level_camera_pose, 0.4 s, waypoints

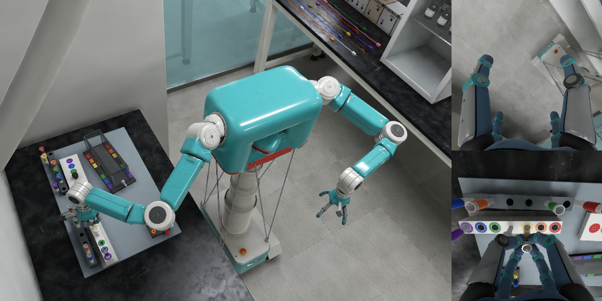R -394 1371 685, 0 100 0, 22 0 98, 8, tips 0 -11 123, 11 0 123, 0 11 123, -11 0 123. L 562 1331 768, 0 100 0, -87 0 -50, 126, tips 0 73 123, 73 0 123, 0 -73 123, -73 0 123. Base. Camera 1483, 7 79 61, 100 -9 0
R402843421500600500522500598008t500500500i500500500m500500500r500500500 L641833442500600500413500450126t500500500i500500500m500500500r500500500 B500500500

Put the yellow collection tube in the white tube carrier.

R402846421500600500522500598000t500513492i481500488m500481489r519500488
